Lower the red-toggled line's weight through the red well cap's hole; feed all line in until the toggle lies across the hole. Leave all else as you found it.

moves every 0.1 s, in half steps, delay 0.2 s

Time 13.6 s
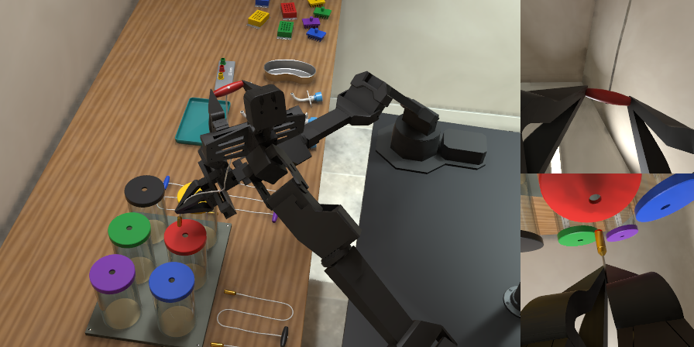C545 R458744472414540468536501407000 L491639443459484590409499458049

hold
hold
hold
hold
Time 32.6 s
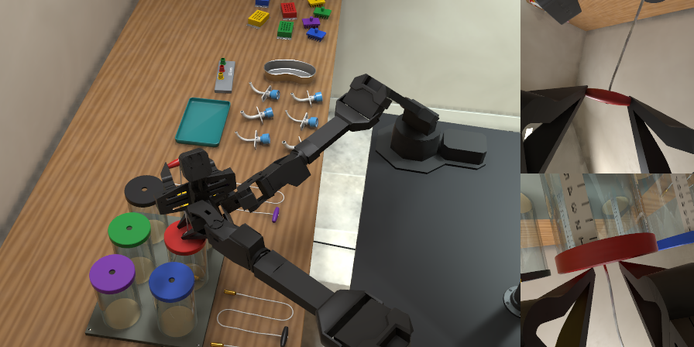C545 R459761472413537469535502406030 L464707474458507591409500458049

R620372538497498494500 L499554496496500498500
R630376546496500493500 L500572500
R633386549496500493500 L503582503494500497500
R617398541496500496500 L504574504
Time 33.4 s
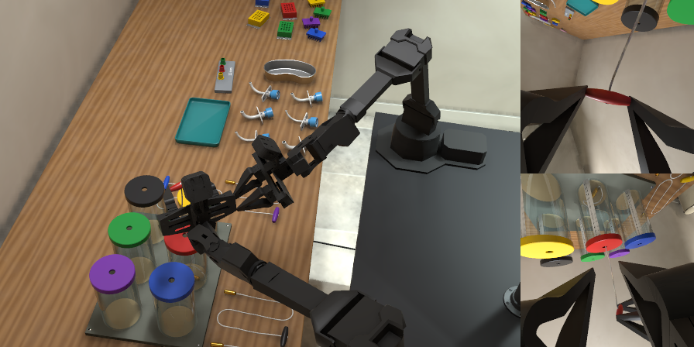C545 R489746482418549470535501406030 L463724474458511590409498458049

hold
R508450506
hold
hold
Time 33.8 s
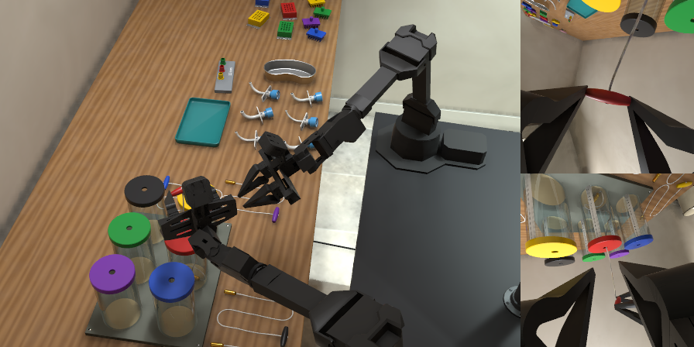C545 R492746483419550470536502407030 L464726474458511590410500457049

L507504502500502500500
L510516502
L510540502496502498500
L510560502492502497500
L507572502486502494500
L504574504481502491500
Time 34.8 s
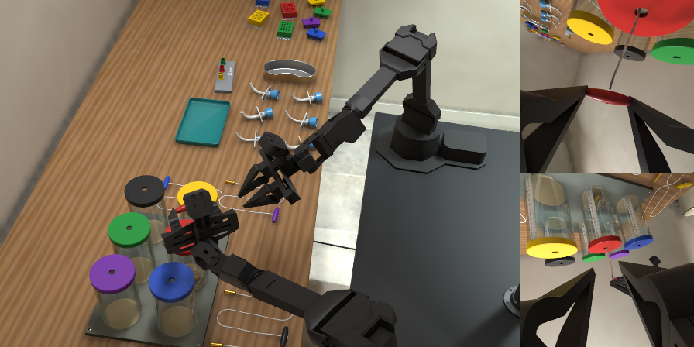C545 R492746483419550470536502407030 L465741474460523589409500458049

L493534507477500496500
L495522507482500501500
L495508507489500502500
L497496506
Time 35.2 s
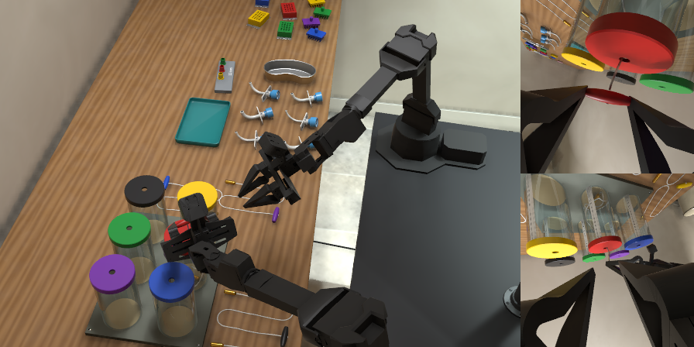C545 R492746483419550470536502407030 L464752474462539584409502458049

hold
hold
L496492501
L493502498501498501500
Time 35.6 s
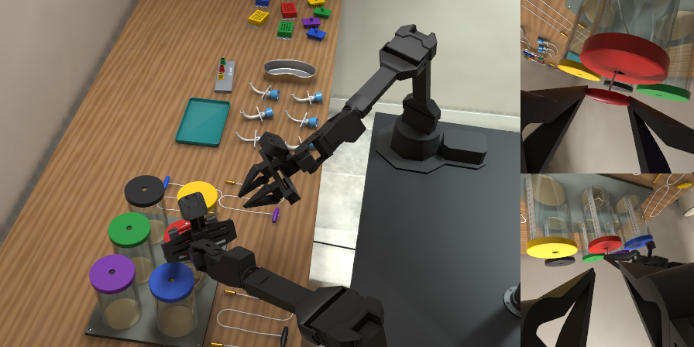C545 R492746483419550470536502407030 L464755474463544582409500458049

L489516494497498500500
L488532490494496497500
L488534490
L490528493496498498500
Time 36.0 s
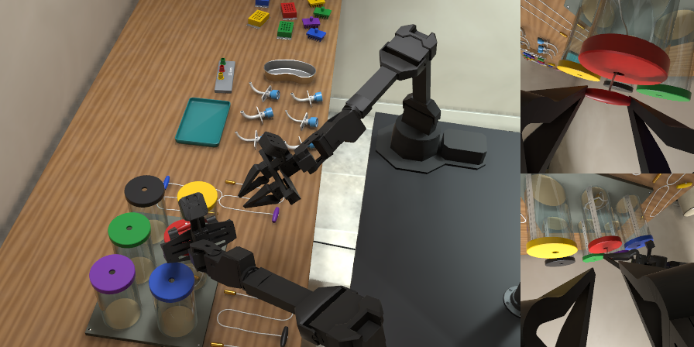C545 R492746483419550470536502407030 L464756474462544582409499459049

L493516495
hold
hold
L494508497
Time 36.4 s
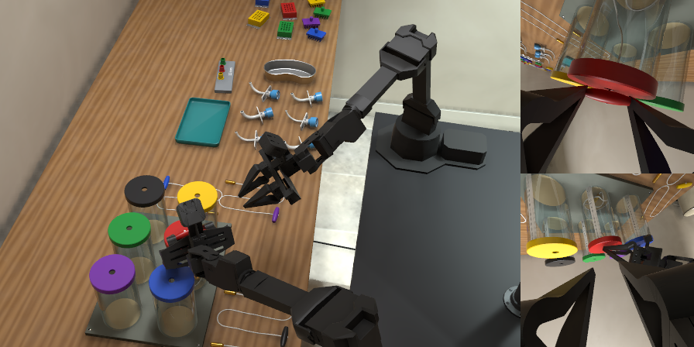C545 R492746483419550470536502407030 L463760473462546580409499458049

L493512495
L492516497
L492520497
hold
hold
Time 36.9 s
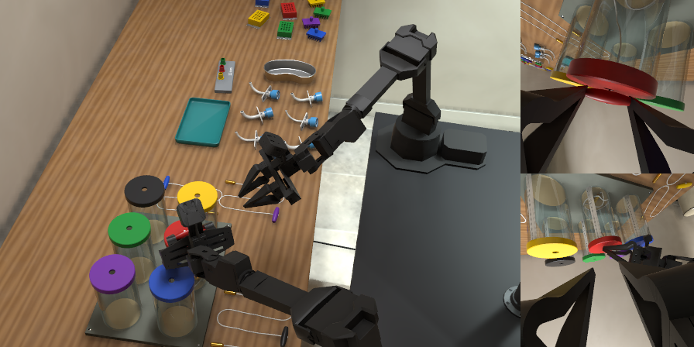C545 R492746483419550470536502407030 L463760473462546581409498458049

hold
L496520496499498496517
hold
hold
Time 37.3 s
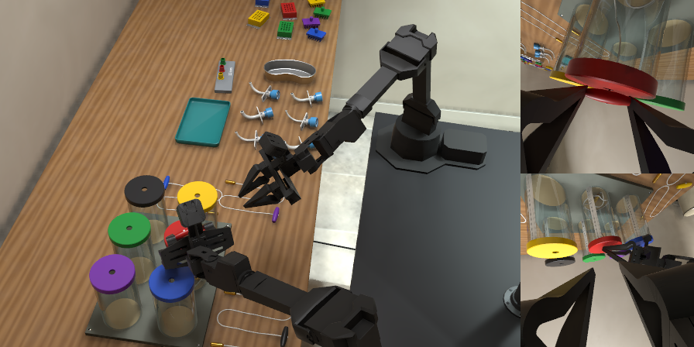C545 R492746483419550470536502407030 L462760473462545581409498458049

hold
hold
hold
hold
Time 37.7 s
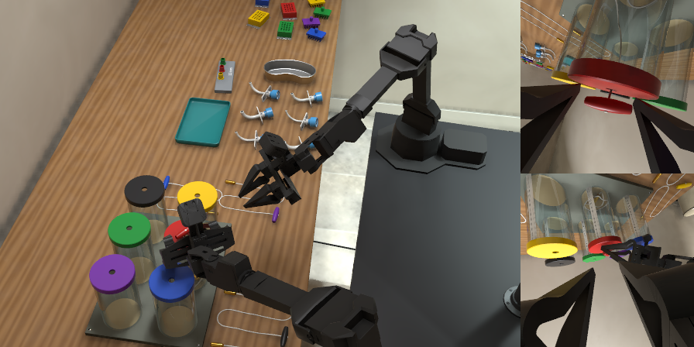C545 R492746483419550470536502407030 L463760474463545581409498459065

hold
hold
hold
hold
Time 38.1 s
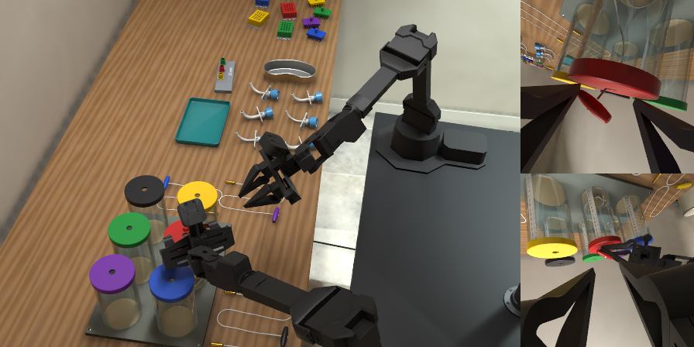C545 R492746483419550470536502407030 L463760474463545581409498459065

hold
hold
hold
hold
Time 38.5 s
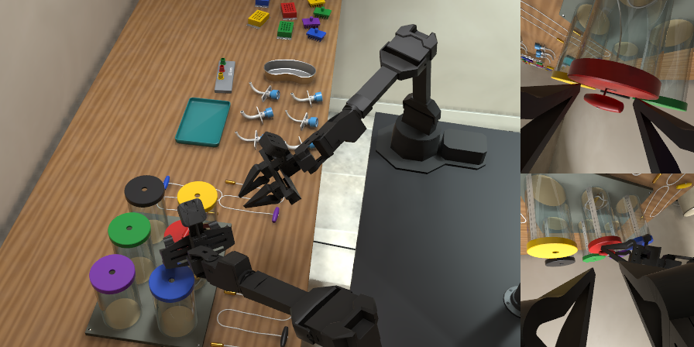C545 R492746483419550470536502407030 L463760474463545581409498459065

hold
L492516491499496496460
L492514491499496496460
L497514497497498494460
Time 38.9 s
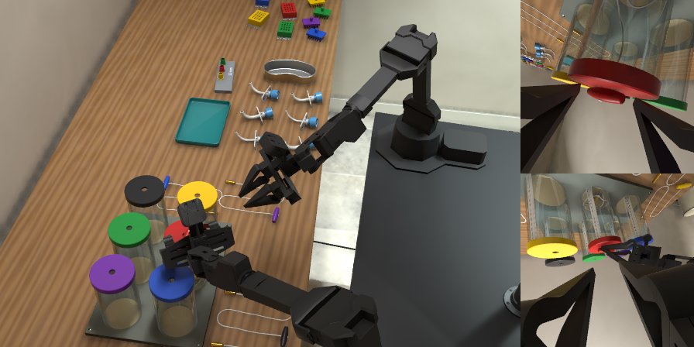C545 R492746483419550470536502407030 L463760474463545581409498459065

L511514506499502496487
L514514509
hold
hold
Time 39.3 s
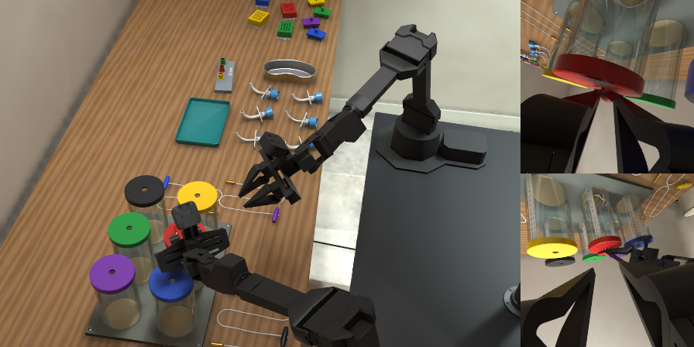C545 R492746483419550470536502407030 L460760472460545580410499456015

hold
L517504512499506499504
L516496515500508500500
L516486515503510503500
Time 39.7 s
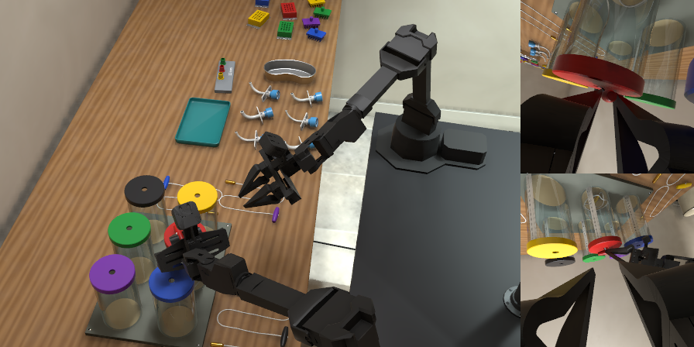C545 R492746483419550470536502407030 L460760472460545580410498456015

L515478513504510504500
L515470513505510506500
L510464510507508507500
L507460507507508507500
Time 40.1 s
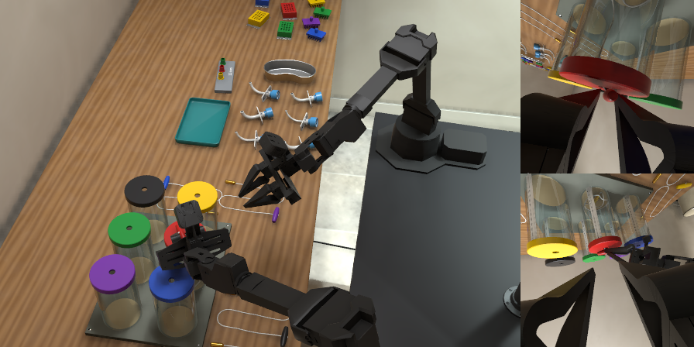C545 R492746483419550470536502407030 L461760473463545581409497459019

L504458507507506507500
L503458506
hold
hold
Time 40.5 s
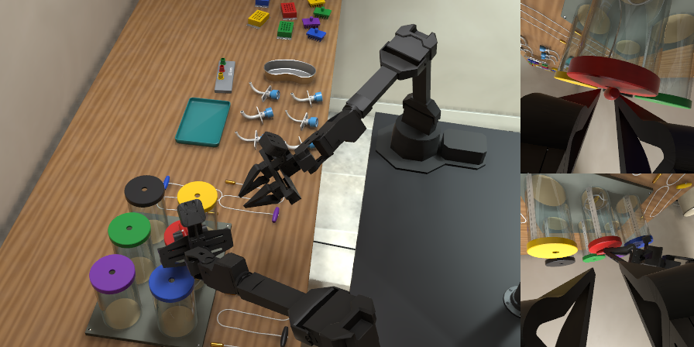C545 R492746483419550470536502407030 L463760474465544583407496463019

hold
hold
hold
hold
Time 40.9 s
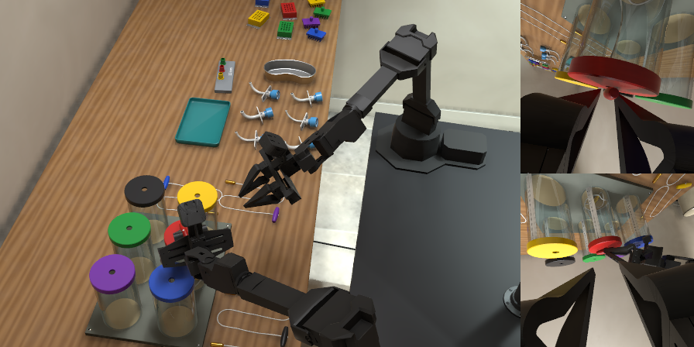C545 R492746483419550470536502407030 L463759474466544583407496463019

hold
hold
hold
hold
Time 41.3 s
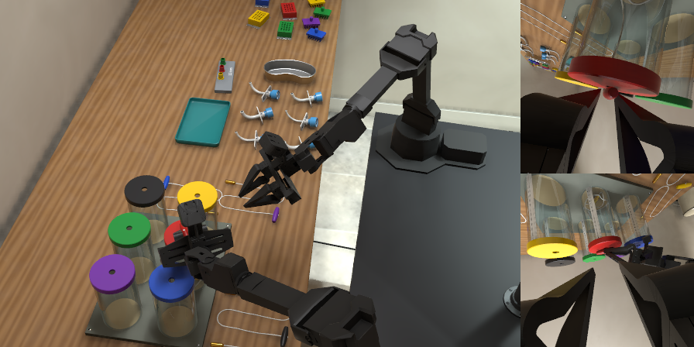C545 R492746483419550470536502407030 L463759474466544583407496463019

hold
hold
hold
hold
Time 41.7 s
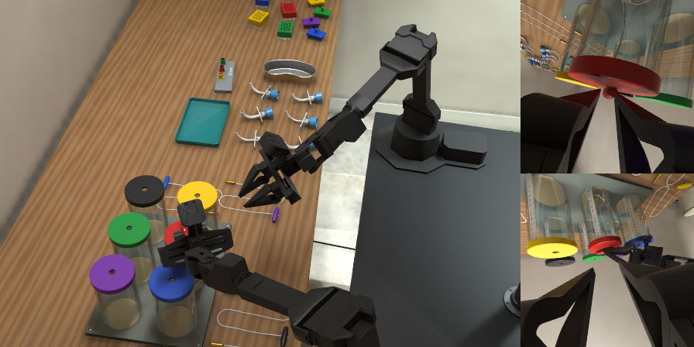C545 R492746483419550470536502407030 L463759474466544583407496463019

hold
hold
hold
hold
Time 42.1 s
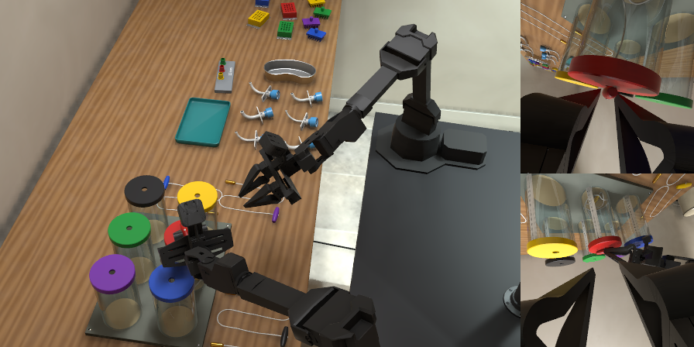C545 R492746483419550470536502407030 L463759474466544583407496464019

L498460504507502505526
hold
hold
L496462501505500506500
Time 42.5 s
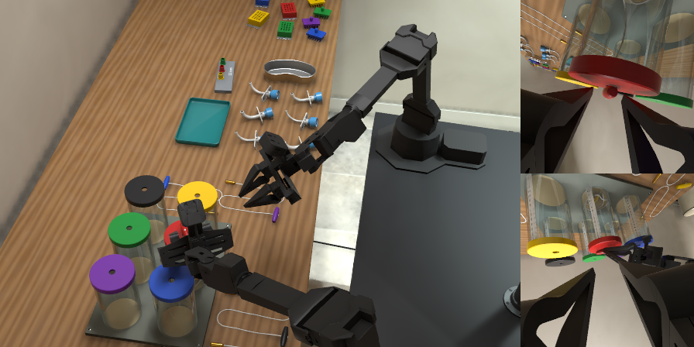C545 R492746483419550470536502407030 L463759474466544583407496464044

L496460501
L496442496507498507500
L498420486508498509500
L501402475
L509386459510498510500
L522382439
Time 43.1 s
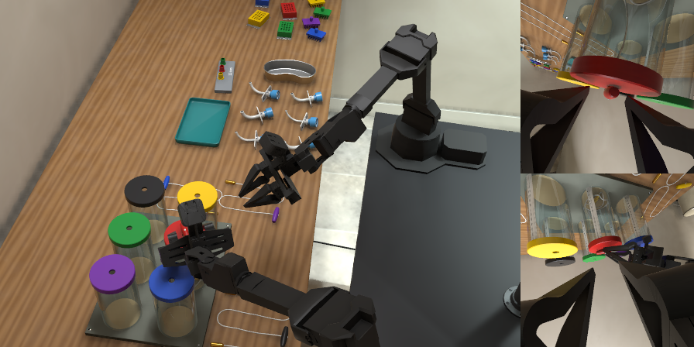C545 R492746483419550470536502407030 L463759474466544583407497464045

L534388419
L539394409507500507500
L539402409
L532416426
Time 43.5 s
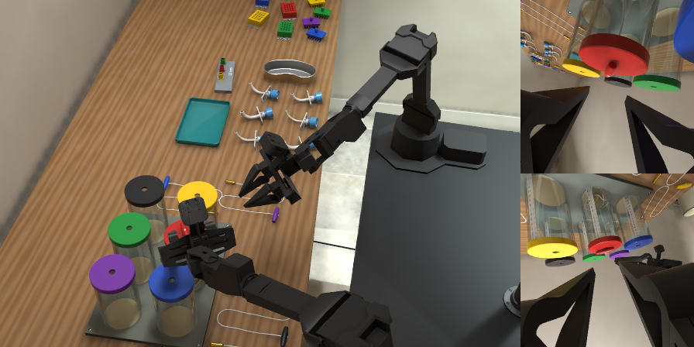C545 R492746483419550470536502407030 L465750467465543583407496463045

L526430446
L520442465
hold
hold
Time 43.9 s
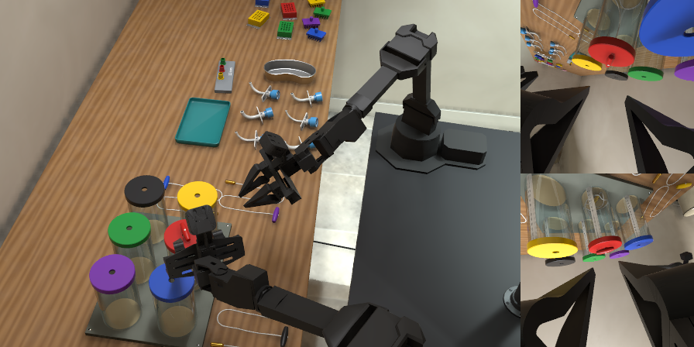C545 R492746483419550470536502407030 L470743456465542584407496463045

hold
hold
hold
hold
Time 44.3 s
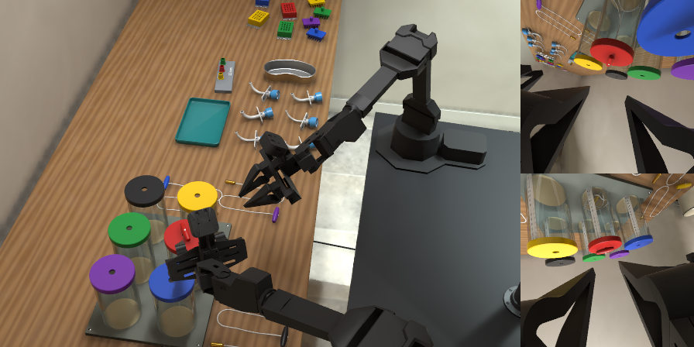C545 R492746483419550470536502407030 L471742454465542584407496463045

hold
hold
hold
hold
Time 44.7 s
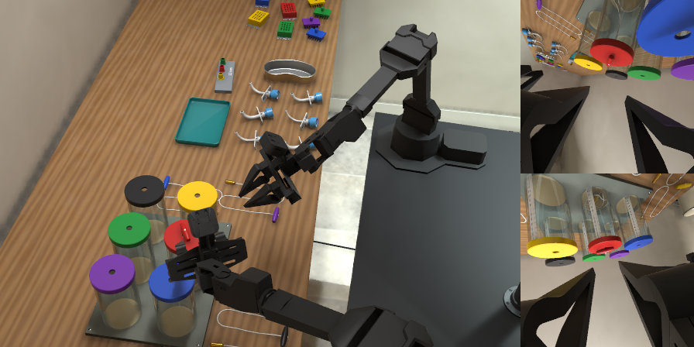C545 R492746483419550470536502407030 L471742454465542584407496463045

hold
hold
hold
hold
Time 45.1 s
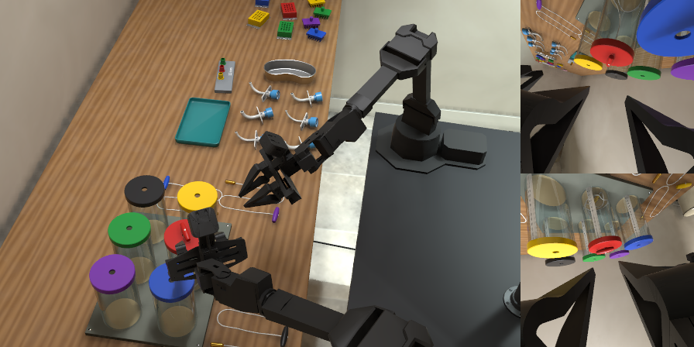C545 R492746483419550470536502407030 L471742454465542584407496463045

done
